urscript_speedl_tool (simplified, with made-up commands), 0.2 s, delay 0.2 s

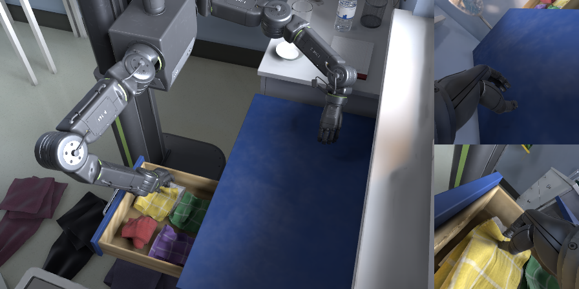R -228 1195 811, 1 100 1, 34 -2 94, 0, tips 12 27 105, 16 38 104, 5 39 105, -11 39 102, -23 73 92. L 311 1049 904, 2 100 5, 34 -5 94, 30, tips 13 -18 104, 18 -60 105, 3 -60 105, -11 -61 102, -23 -62 92. Base. Camera 1217, -2 77 64, 100 3 0

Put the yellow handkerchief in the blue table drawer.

right: speedl(in_tool([0.000, 0.000, 0.000, 0.00, 0.00, 0.00]), a=5)
right: rq_move(172)
right: set_thumb([-0.001, -0.030, 0.005])
right: set_index([0.004, 0.040, -0.005])
right: set_middle([0.000, 0.026, -0.006])
right: set_ring([0.000, 0.000, 0.000])
right: set_little([0.003, -0.019, -0.002])
left: speedl(in_tool([0.000, 0.000, 0.000, 0.00, 0.00, 0.00]), a=5)
left: rq_move(162)
left: set_thumb([0.000, 0.000, 0.000])
left: set_index([0.000, 0.000, 0.000])
left: set_middle([0.000, 0.000, 0.000])
left: set_ring([0.000, 0.000, 0.000])
left: set_little([0.000, 0.000, 0.000])
set_base([0.000, 0.000, 0.00])
